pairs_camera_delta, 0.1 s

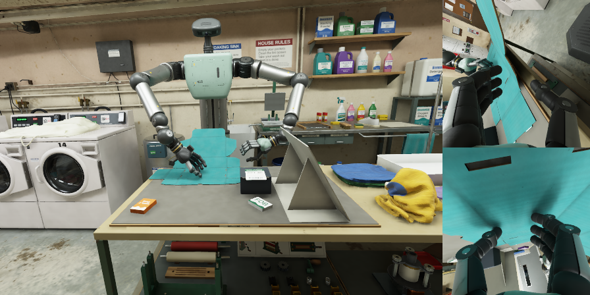R -104 113 1081, 65 70 29, 4 -41 91, 50, tips 0 -35 145, 23 34 146, 0 33 146, -23 33 146. L 137 43 1203, -87 47 14, 47 71 53, 50, tips 0 35 145, 23 -33 146, 0 -33 146, -23 -33 147. Base. Camera 1222, -4 -97 -24

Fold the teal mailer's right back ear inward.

R: position x=+0 y=+10 z=+4 rotation rx=-1.4 ry=+0.3 rz=+0.0 grip=+1 thumb thumb_x=+0 thumb_y=+0 thumb_z=+0 index index_x=+0 index_y=-6 index_z=+1 middle middle_x=+0 middle_y=+0 middle_z=+0 ring ring_x=+0 ring_y=+0 ring_z=+0 | L: position x=-4 y=-1 z=-15 rotation rx=-2.4 ry=+3.6 rz=-1.5 grip=-1 thumb thumb_x=+0 thumb_y=+0 thumb_z=+0 index index_x=+0 index_y=+0 index_z=+0 middle middle_x=+0 middle_y=+0 middle_z=+0 ring ring_x=+0 ring_y=+0 ring_z=+0 | base forward=+0 left=+0 turn_left=+0.0
